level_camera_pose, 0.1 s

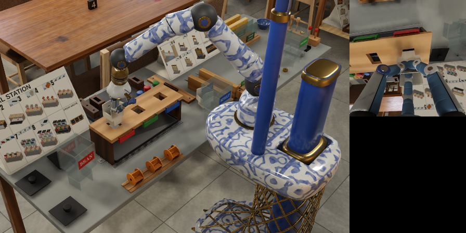R -209 1100 1441, -11 99 12, -98 -9 -18, 0, tips 0 -6 145, 6 2 145, -9 7 147. Base. Camera 1342, 1 62 79, 100 -1 0
R448775610489599512402491482000t500500500i500500500m500500500 B500500500

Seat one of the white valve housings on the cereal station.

R448776610489599513402492483024t500521486i474487479m529482476
